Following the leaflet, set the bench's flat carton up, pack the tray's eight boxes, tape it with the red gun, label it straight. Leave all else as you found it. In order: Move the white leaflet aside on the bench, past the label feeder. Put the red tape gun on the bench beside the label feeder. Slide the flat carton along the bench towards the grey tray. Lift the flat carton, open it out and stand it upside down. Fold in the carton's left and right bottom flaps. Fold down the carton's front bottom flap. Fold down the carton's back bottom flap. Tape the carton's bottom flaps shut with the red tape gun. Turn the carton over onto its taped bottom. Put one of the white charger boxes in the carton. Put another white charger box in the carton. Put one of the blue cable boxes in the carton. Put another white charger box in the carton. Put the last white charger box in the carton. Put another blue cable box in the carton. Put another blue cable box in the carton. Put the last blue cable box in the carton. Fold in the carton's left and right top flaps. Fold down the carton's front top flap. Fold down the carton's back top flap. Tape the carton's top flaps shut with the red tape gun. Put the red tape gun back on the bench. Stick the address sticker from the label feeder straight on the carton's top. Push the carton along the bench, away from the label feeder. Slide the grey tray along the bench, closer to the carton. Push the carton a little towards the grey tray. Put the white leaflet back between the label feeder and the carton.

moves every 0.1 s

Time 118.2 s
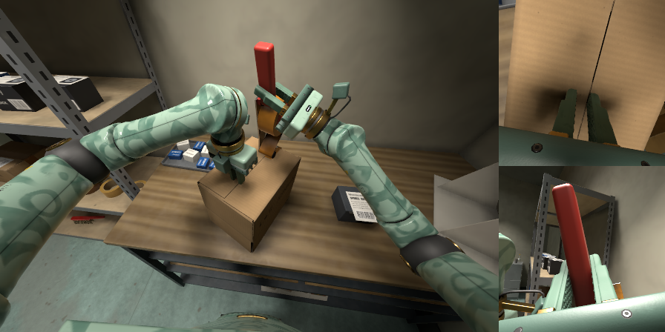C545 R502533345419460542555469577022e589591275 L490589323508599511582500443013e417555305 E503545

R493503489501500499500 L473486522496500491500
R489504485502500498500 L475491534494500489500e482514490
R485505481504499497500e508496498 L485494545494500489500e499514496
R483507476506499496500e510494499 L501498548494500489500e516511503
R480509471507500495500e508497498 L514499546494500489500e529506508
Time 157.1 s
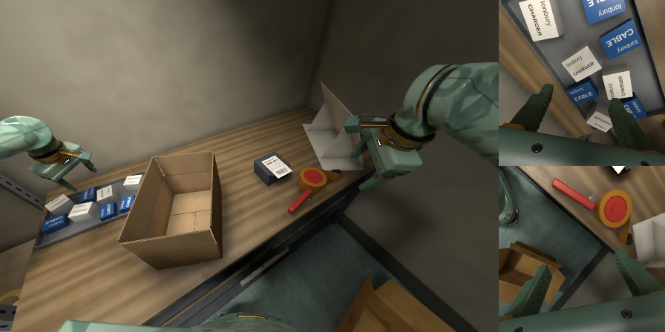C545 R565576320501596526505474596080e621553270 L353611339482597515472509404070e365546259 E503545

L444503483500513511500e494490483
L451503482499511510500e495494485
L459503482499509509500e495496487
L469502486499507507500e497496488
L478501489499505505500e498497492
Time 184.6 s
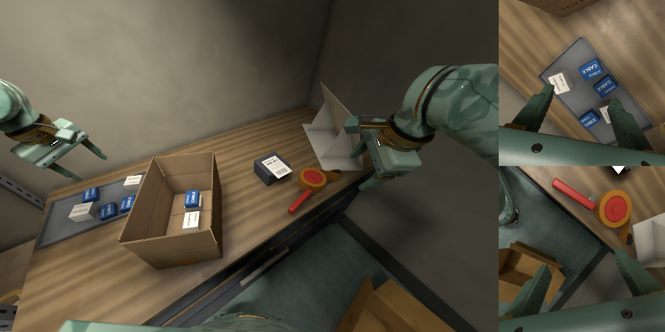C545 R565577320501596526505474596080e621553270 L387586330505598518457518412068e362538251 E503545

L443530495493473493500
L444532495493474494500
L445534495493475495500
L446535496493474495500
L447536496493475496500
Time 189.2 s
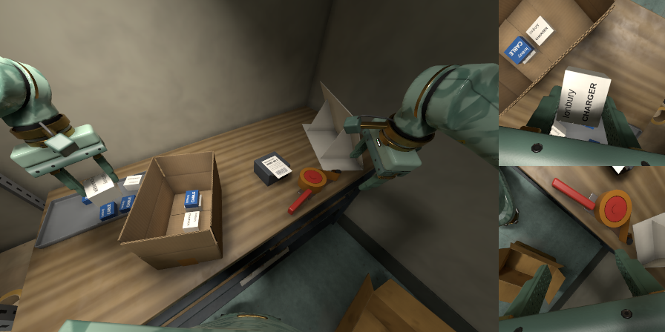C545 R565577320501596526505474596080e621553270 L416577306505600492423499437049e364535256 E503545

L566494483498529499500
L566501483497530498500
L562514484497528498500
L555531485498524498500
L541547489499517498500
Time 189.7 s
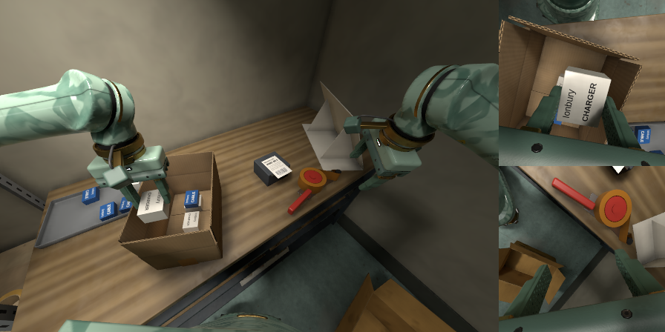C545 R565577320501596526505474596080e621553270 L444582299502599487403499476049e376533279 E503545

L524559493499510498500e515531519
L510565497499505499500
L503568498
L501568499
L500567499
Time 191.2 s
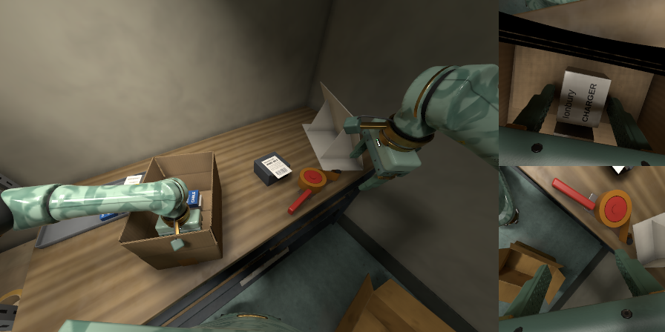C545 R565577320501596526505474596080e621554270 L451638297502599486401500486066e383564282 E503545

hold
L500499500
L500493500
L500484500
L500468500
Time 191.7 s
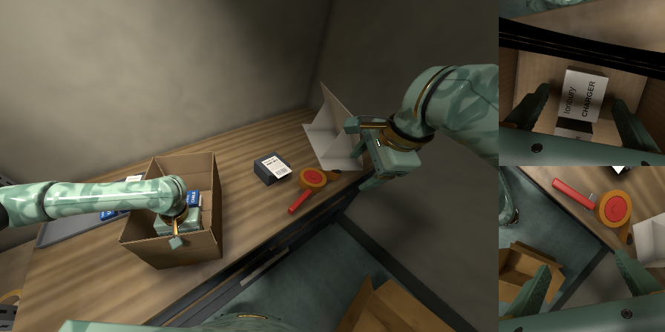C545 R565577320501596526505474596080e621554270 L451633297502599487401500486078e383562282 E503545

L500449500
L500436499
L500430499
L499430500
L497430501
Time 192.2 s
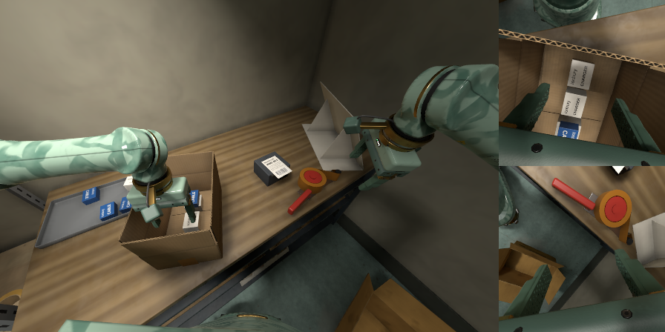C545 R565577320501596526505474596080e621554270 L450599298502599487401501486078e380545283 E503545

L488435508500500501500
L474443518502500501500
L461457529504500501500
L451474537506500501500
L445488542507500501500
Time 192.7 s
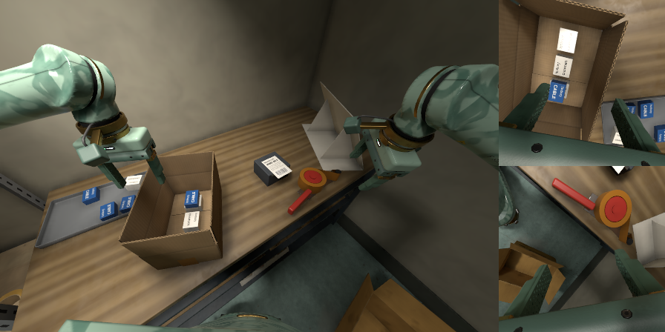C545 R565577320501596526505474596080e621554270 L433577311501600495401501486078e374532275 E503545

L442496543508500502500
L442503544508499502500
L443510543508499502500
L445520541509499502500
L447530539509500502500
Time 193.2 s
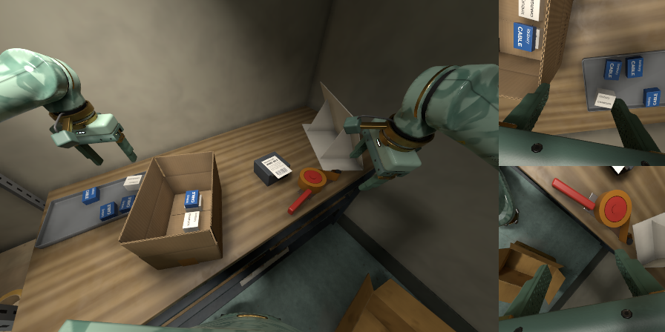C545 R565577320501596526505474596080e621554270 L404582334499600508401501485078e368538267 E503545

L451538536509500502500
L454544534509499502500e499513498
L457548532509499502500
L459550531508500502500
L464546527507500502500
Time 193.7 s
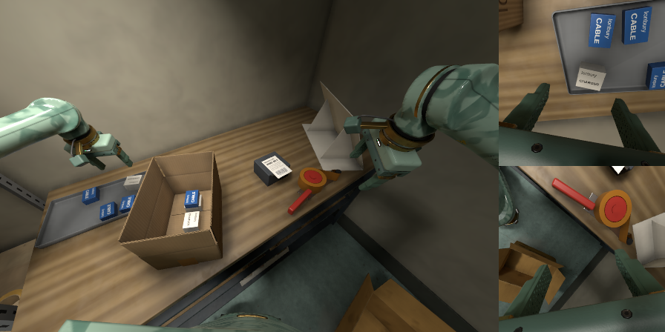C545 R565577320501596526505474596080e621553270 L382606351498598520401501485078e369546268 E503545

L471536521506500502500
L481523513505500502500
L492510505
hold
hold
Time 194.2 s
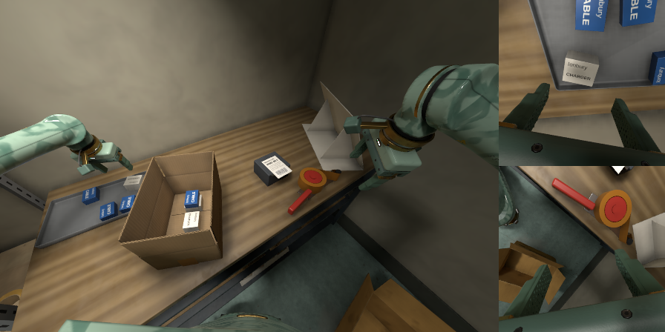C545 R565577320501596526505474596080e621553270 L375614355496597525401500485078e371550270 E503545

hold
L500513503
L500527506500499500500
L501537508
L500539508500499500500
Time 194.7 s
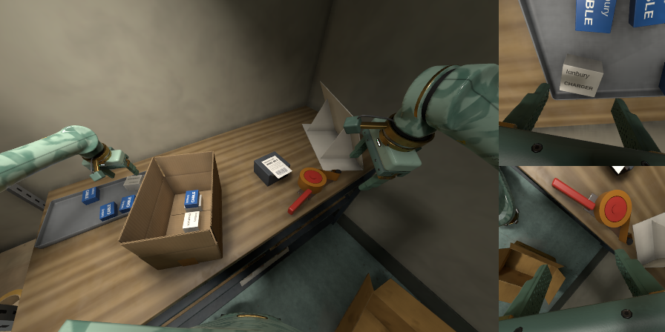C545 R565577320501596526505474596080e621553270 L375626358496597525401500484078e373554273 E503545

L500535507
L499528507
L499520505
L499514504
L500507501
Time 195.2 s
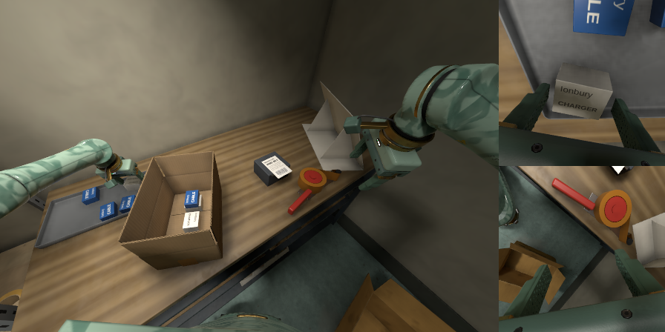C545 R565577320501596526505474596080e621553270 L375638361496597525401500483078e379561278 E503545

L500502500
hold
hold
L500500500500500500460
L500500500500500500460
L500499499500500500460
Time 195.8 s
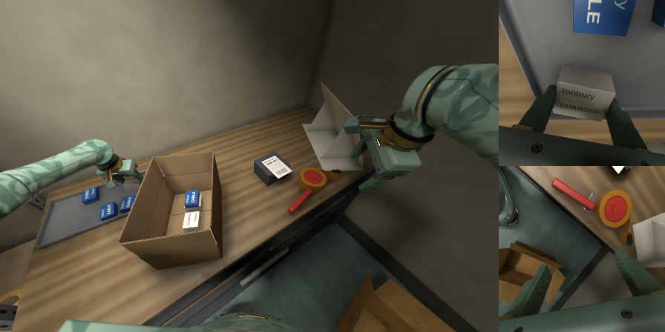C545 R565577320501596526505474596080e621553270 L375639361496597525401500483059e379562279 E503545

L500499499500500500490
L500498500500500500490
L500488500500500500490
L501476499e492485495
L501460493
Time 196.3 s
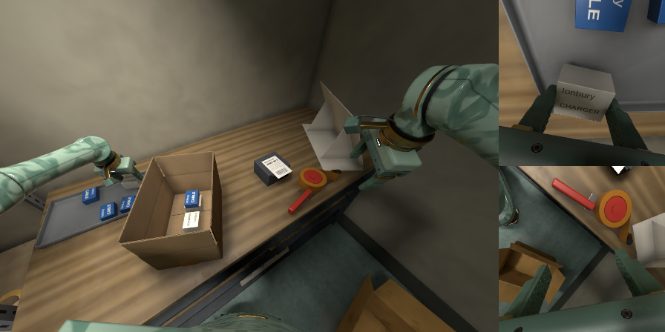C545 R565577320501596526505474596080e621553269 L375634361496597525401500483059e378559277 E503545

L503448486
L510443480
L519442477
L527443477
L534446478
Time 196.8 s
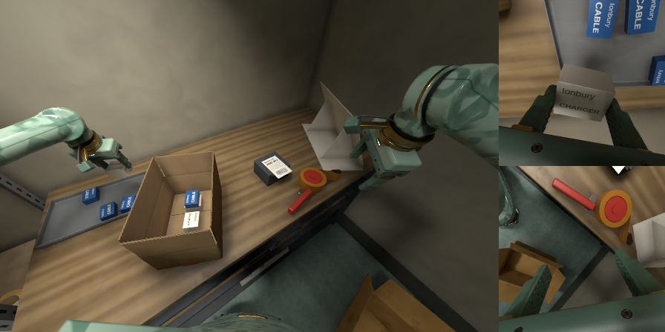C545 R565577320501596526505474596080e621553270 L382605351495596526401500483059e368547267 E503545

L538448479
L540450478
L544455477499501499500
L547460475
L552470472e504485508
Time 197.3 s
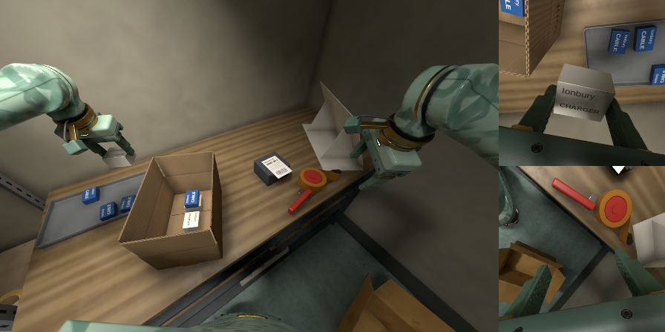C545 R565577320501596526505474596080e621553270 L402583341496596526401500484059e367540265 E503545

L557481470499501500500
L559491469
L560499468499501500500
L558509469
L554521471
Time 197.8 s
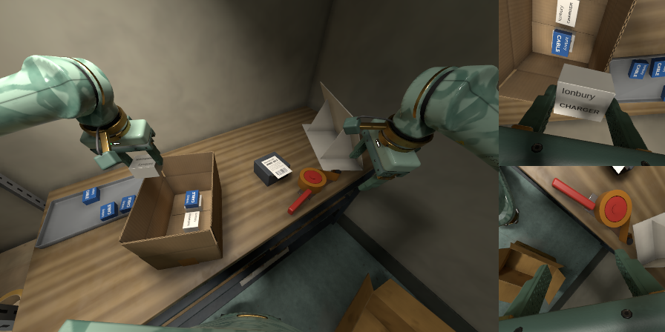C545 R565577320501597526505474596080e621554270 L434578324495596526401499485059e373535275 E503545

L544538477500501499500
L531552484
L516561491
L506564496
L502565498
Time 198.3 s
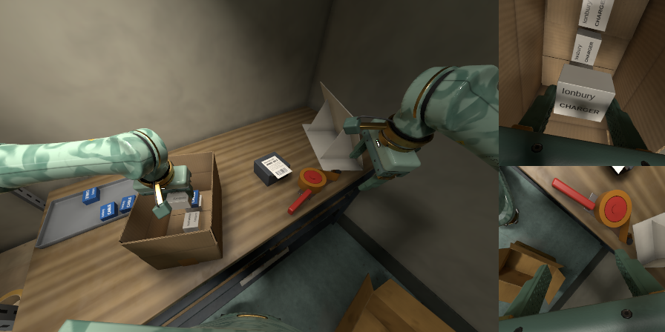C545 R565577320501596526505474596080e621554270 L448605317496597525401500485059e380548283 E503545

L501562499
L500549500
L499533500
L500520499
L500513499500500500500
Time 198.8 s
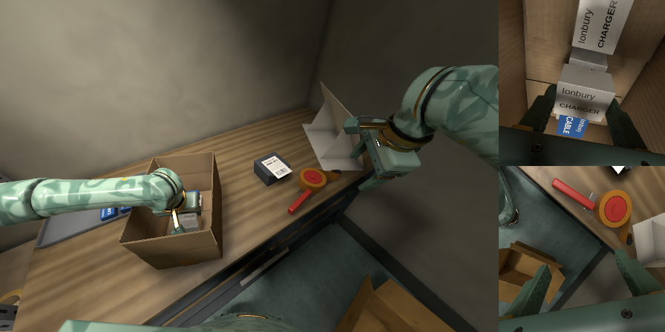C545 R565577320501596526505474596080e621554270 L448627316497597526401500486059e382561281 E503545

L500507500
hold
hold
L500500500
hold
hold
hold
L500499500
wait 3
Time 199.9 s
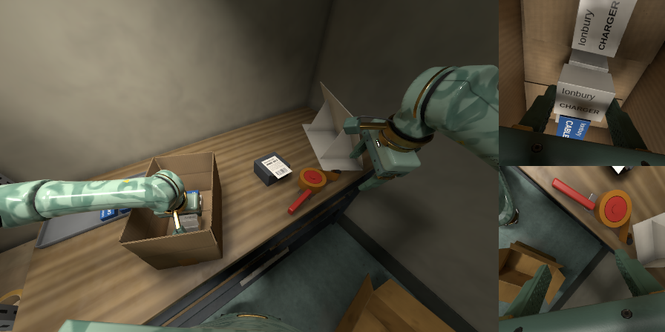C545 R565577320501596526505474596080e621554270 L448628316496597525401500486059e382562281 E503545

L500500499500500500516
hold
hold
hold
hold
L500494500
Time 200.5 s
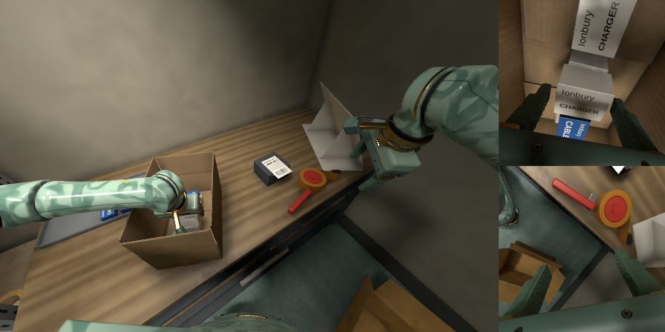C545 R565577320501596526505474596080e621554270 L448628316496597525401500486075e382562281 E503545

L500486500
L500470500
L500452499
L500440499
L500435499
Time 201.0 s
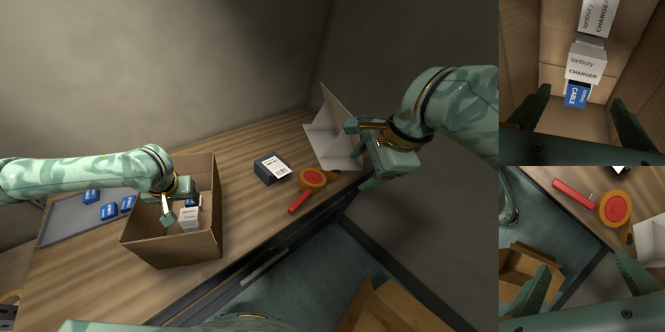C545 R565577320501596526505474596080e621554270 L448606316497597526401500486075e380552283 E503545

L495434500
L489436501500499501500
L475444504501498501500
L458456507502496501500
L444472509503495501500
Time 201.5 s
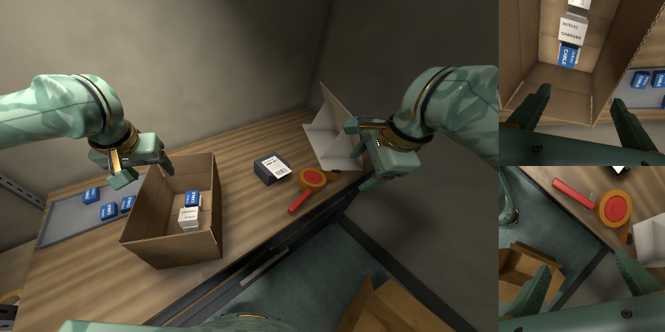C545 R565577320501596526505474596080e621554270 L435578319495596528402500482075e374536276 E503545

L436487510504494502500
L434500511504494502500
L434508512504494502500
L435515511504494502500
L437520511504494503500
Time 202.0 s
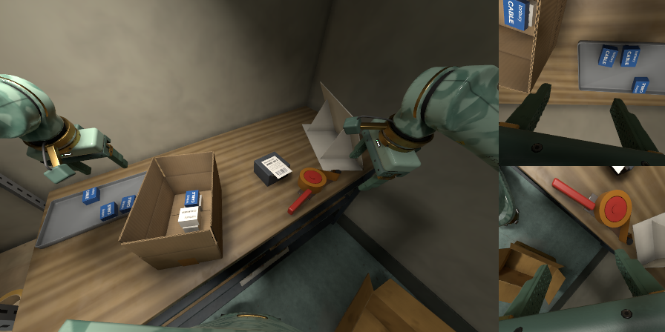C545 R565577320501596526505474596080e621554270 L401581325489593534404499472075e362539252 E503545

L438526510505494503500
L440530510505494502500
L442532510505495502500
L443534510505495502500
L444536509504495501500
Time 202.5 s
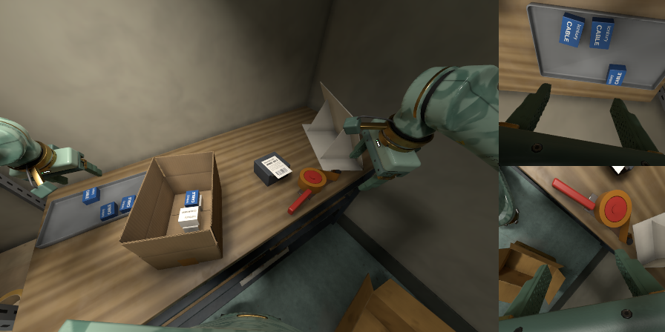C545 R565577320501596526505474596080e621554270 L373596330483591539407499463075e360540240 E503545

L445538509504495501500
L446538509505496502500
L447539509505496502500
L454535508504496501500
L465527506503497501500
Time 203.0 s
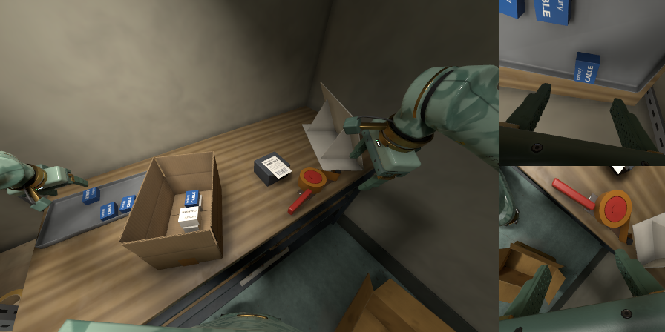C545 R565577320501596526505474596080e621554270 L344617335479588543410500455075e360542242 E503545

L479516503
L491506501502499501500
hold
hold
L500502501500500500487
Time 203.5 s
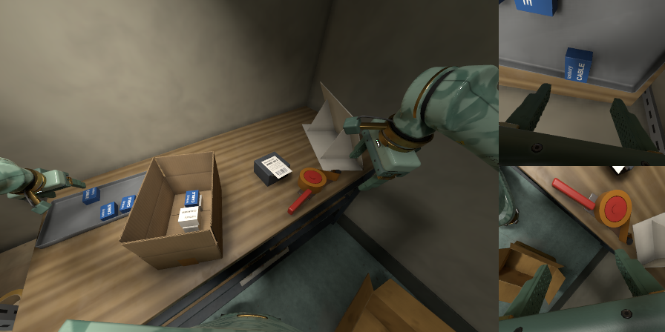C545 R565577320501596526505474596080e621554270 L340620335477587545411500454070e361544244 E503545

L500513506500498500500
L501524511500495500500
L500532515500494500500
L498535516500494500500
L496531515
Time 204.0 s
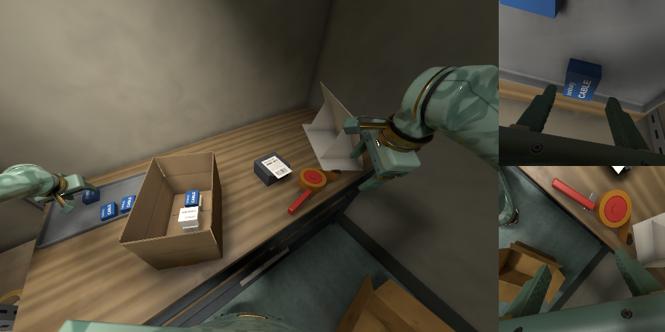C545 R565577320501596526505474596080e621554270 L340634342474587542415501447062e364550254 E503545

L494525512
L494517508
L496512506500500501500
L498506503
hold
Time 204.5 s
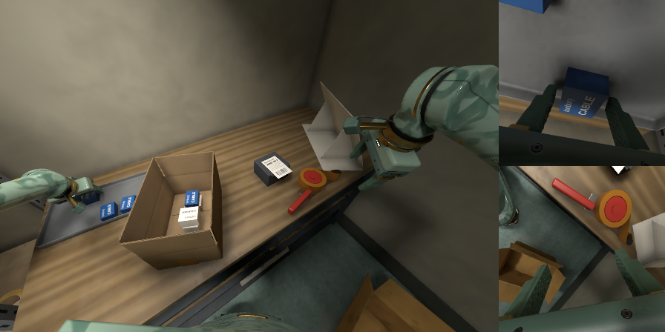C545 R565577320501596526505474596080e621554270 L338642345474587542415500447062e368556262 E503545

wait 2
L500499500500500500460
L500499500500500500460
L500499500500500500460
L500500499500500500490
L500494500500500500490
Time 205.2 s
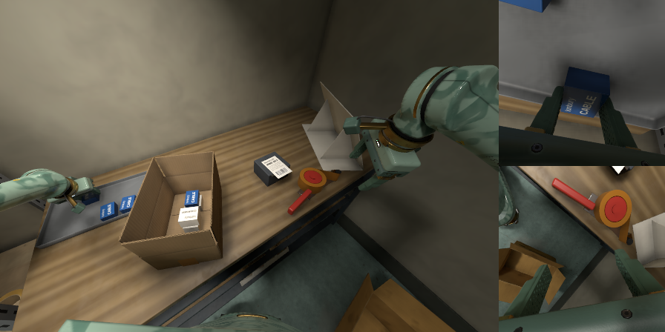C545 R565577320501596526505474596080e621554270 L337641345474587542415500447044e368556262 E503545

L500483499500500500490
L504470494
L510459484
L520453477
L531452475500502499500
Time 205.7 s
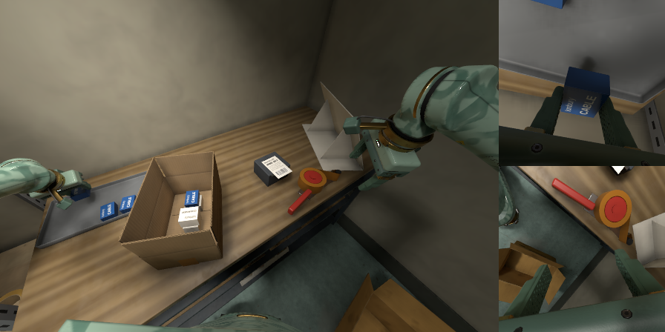C545 R565577320501596526505474596080e621554270 L342625340473586543415500447044e362547251 E503545

L541454481499504499500
L548455490499505499500
L551457497499506499500
L553458500499506499500
L554459500499506500500
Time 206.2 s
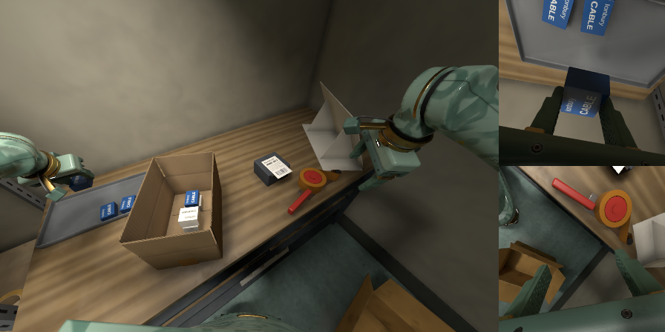C545 R565577320501597526505474596080e621554270 L366602335478587544411500455044e360541241 E503545

L556460500500507500500
L557462501500507499500
L558464501499507499500
L560468500499507500500e507499532
L563472500500508500500
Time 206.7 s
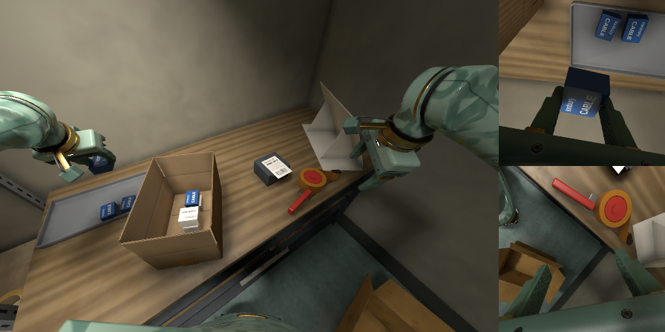C545 R565577320501596526505474596080e621554270 L392584335483587546407500464044e362541251 E503545

L565478501500508500500
L567486500499508500500
L567494500500508500500
L567503500500508500500
L560518500500507499500e527504540
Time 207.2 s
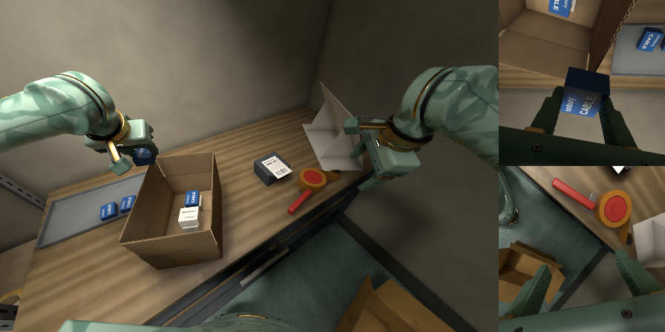C545 R565577320501596526505474596080e621554270 L430577335489587548402499479044e373541275 E503545

L549537500500506499500
L533552500501504499500
L516561500501502500500
L505565499
L500565499
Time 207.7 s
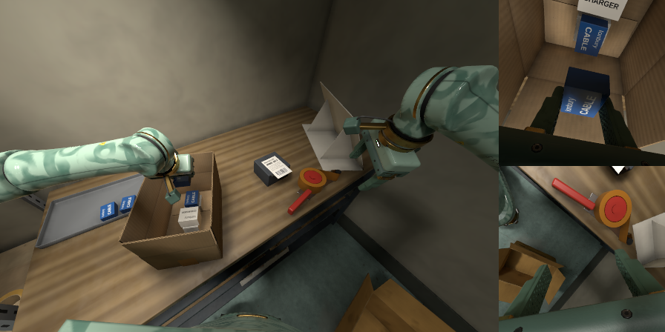C545 R565577320501596526505474596080e621554270 L445603335492587549401500485044e382554284 E503545

L499556499
L499541499
L499527499500501500500
L498517499
L499509499
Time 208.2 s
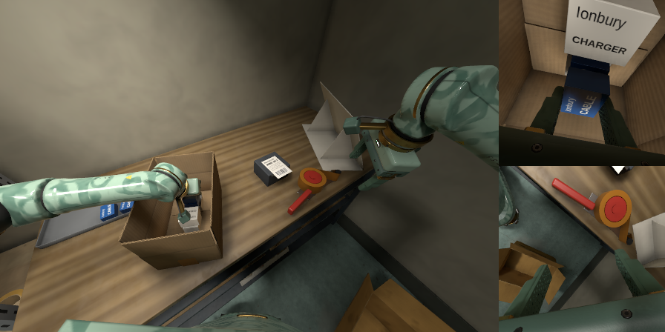C545 R565577320501596526505474596080e621554270 L446623335493587549401500486044e383563282 E503545

L499504500
hold
hold
L500500500500500500519
hold
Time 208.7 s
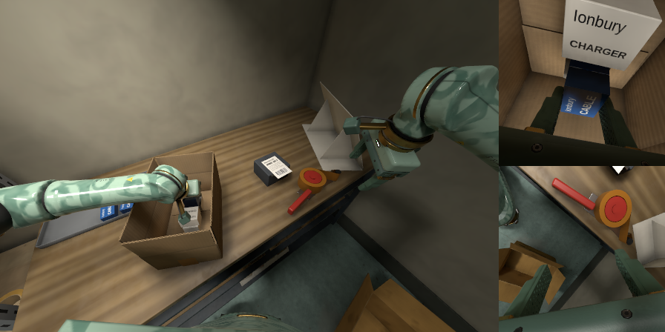C545 R565577320501596526505474596080e621554270 L445624335493587550401500486051e383564282 E503545

hold
hold
L500494499
L500484499
L500467500
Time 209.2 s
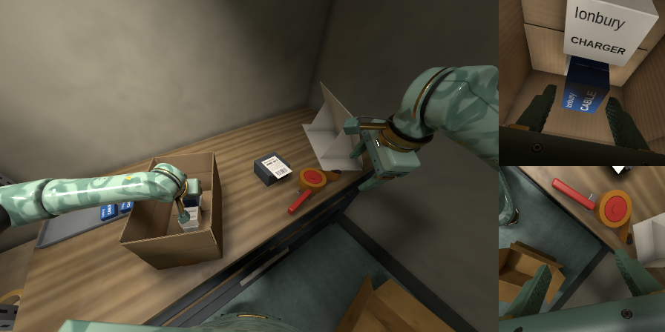C545 R565577320501596526505474596080e621554270 L445622335493587549401500486063e383563282 E503545

L500449500
L499436500
L498431500499499500500
L489433500497499499500
L476438502493499498500
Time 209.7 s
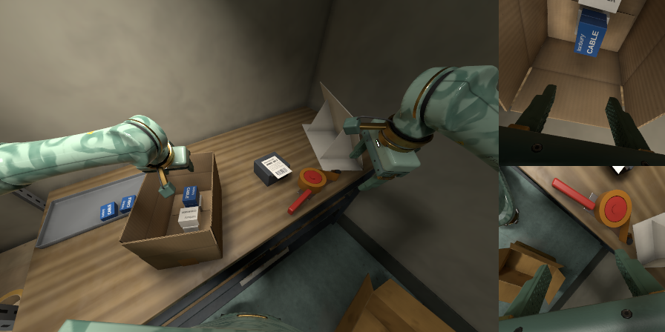C545 R565577320501596526505474596080e621554270 L443590335493587548401500485063e379547283 E503545

L460452504488498497500
L445470506484496495500
L437489507482496494500
L433502507480496494500
L436516507480495495500
